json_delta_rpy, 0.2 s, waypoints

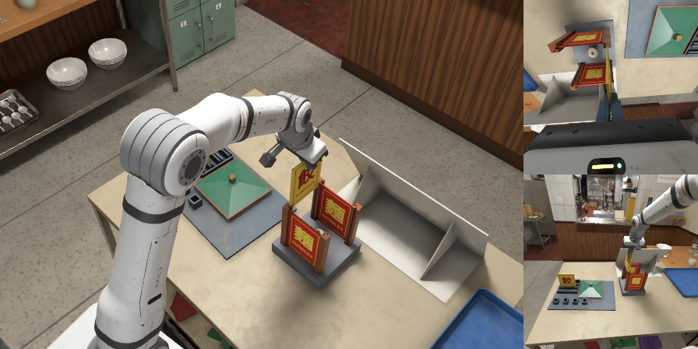R 636 3 309, 35 -5 -94, 15 99 0, 2. Base. Camera -85 -384 1207, 53 38 -76, 59 -81 1

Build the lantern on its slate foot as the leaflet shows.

{"arm": {"position": {"x": 0.1, "y": 0.0, "z": -38.2}, "rotation": {"roll": 0.4, "pitch": 0.2, "yaw": 0.1}, "grip": 0.00}, "base": {"forward": -0.6, "left": 0.0, "turn_left": 0.0}}
